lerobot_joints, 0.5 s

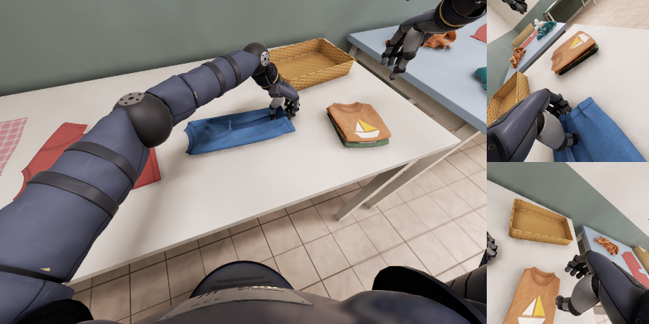R joints 78 67 -49 100 -116 92 -141, 558 -411 203, 0 0 -100, 97 -26 0, 50, tips 15 15 124, 21 80 125, 4 79 125, -12 80 121, -27 82 109. L joints 83 -11 -86 39 102 -58 -37, 610 -178 15, 0 2 -100, -18 98 2, 42, tips 15 -18 125, 21 -75 125, 4 -75 125, -13 -76 122, -28 -78 109. Torso joints 561. Base. Head -5 55. Camera 122 -6 462, 57 -5 -82, -9 -100 0
{"right_j1.pos": 77.7, "right_j2.pos": 66.8, "right_j3.pos": -49.1, "right_j4.pos": 99.9, "right_j5.pos": -115.7, "right_j6.pos": 92.0, "right_j7.pos": -141.1, "right_grip.pos": 52, "right_thumb_x.pos": 14.9, "right_thumb_y.pos": 14.8, "right_thumb_z.pos": 124.0, "right_index_x.pos": 21.1, "right_index_y.pos": 79.5, "right_index_z.pos": 125.1, "right_middle_x.pos": 4.0, "right_middle_y.pos": 79.3, "right_middle_z.pos": 125.0, "right_ring_x.pos": -12.4, "right_ring_y.pos": 79.7, "right_ring_z.pos": 121.2, "right_little_x.pos": -27.4, "right_little_y.pos": 81.5, "right_little_z.pos": 109.5, "left_j1.pos": 83.3, "left_j2.pos": -10.6, "left_j3.pos": -85.9, "left_j4.pos": 38.7, "left_j5.pos": 102.0, "left_j6.pos": -57.9, "left_j7.pos": -36.6, "left_grip.pos": 43, "left_thumb_x.pos": 14.9, "left_thumb_y.pos": -18.4, "left_thumb_z.pos": 124.5, "left_index_x.pos": 20.8, "left_index_y.pos": -75.1, "left_index_z.pos": 125.4, "left_middle_x.pos": 4.2, "left_middle_y.pos": -75.0, "left_middle_z.pos": 125.2, "left_ring_x.pos": -12.5, "left_ring_y.pos": -75.8, "left_ring_z.pos": 121.9, "left_little_x.pos": -27.9, "left_little_y.pos": -77.6, "left_little_z.pos": 109.1, "t1.pos": 560.9, "forward.pos": 0.0, "left.pos": 0.0, "turn_left.pos": 0.0, "pan.pos": -4.9, "tilt.pos": 55.0}

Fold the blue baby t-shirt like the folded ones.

{"right_j1.pos": 76.7, "right_j2.pos": 66.6, "right_j3.pos": -48.1, "right_j4.pos": 100.0, "right_j5.pos": -116.1, "right_j6.pos": 92.2, "right_j7.pos": -141.2, "right_grip.pos": 52, "right_thumb_x.pos": 15.0, "right_thumb_y.pos": 14.7, "right_thumb_z.pos": 124.0, "right_index_x.pos": 21.1, "right_index_y.pos": 79.6, "right_index_z.pos": 125.1, "right_middle_x.pos": 4.0, "right_middle_y.pos": 79.3, "right_middle_z.pos": 124.9, "right_ring_x.pos": -12.4, "right_ring_y.pos": 79.9, "right_ring_z.pos": 121.2, "right_little_x.pos": -27.4, "right_little_y.pos": 81.7, "right_little_z.pos": 109.4, "left_j1.pos": 83.6, "left_j2.pos": -9.3, "left_j3.pos": -87.7, "left_j4.pos": 40.6, "left_j5.pos": 103.4, "left_j6.pos": -57.0, "left_j7.pos": -36.1, "left_grip.pos": 25, "left_thumb_x.pos": 14.7, "left_thumb_y.pos": -27.4, "left_thumb_z.pos": 124.6, "left_index_x.pos": 20.8, "left_index_y.pos": -65.5, "left_index_z.pos": 125.4, "left_middle_x.pos": 4.2, "left_middle_y.pos": -64.9, "left_middle_z.pos": 125.2, "left_ring_x.pos": -12.5, "left_ring_y.pos": -63.9, "left_ring_z.pos": 122.0, "left_little_x.pos": -27.5, "left_little_y.pos": -66.4, "left_little_z.pos": 109.1, "t1.pos": 562.4, "forward.pos": 0.0, "left.pos": 0.0, "turn_left.pos": 0.0, "pan.pos": -5.0, "tilt.pos": 55.0}
